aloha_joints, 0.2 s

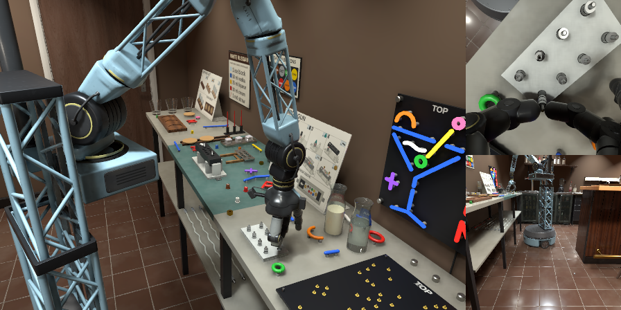R joints 55 43 12 126 -35 14 -36, 422 -358 947, 1 0 -100, 92 39 0, 5, tips 0 -16 158, 30 95 176, 0 12 160, -30 95 176. Torso joints 682. Base. Camera -242 -886 1554, 62 69 -37, 74 -67 0
[0.963, 0.745, 0.210, 2.193, -0.604, 0.250, -0.624, 0.03, 0.000, -0.016, 0.158, 0.030, 0.095, 0.176, 0.000, 0.012, 0.160, -0.030, 0.095, 0.176, 0.682, 0.000, 0.000, 0.000]

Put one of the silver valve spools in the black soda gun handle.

[0.960, 0.720, 0.221, 2.208, -0.591, 0.261, -0.614, 0.00, 0.000, -0.012, 0.156, 0.030, 0.095, 0.176, 0.000, 0.007, 0.158, -0.030, 0.095, 0.176, 0.682, 0.000, 0.000, 0.000]
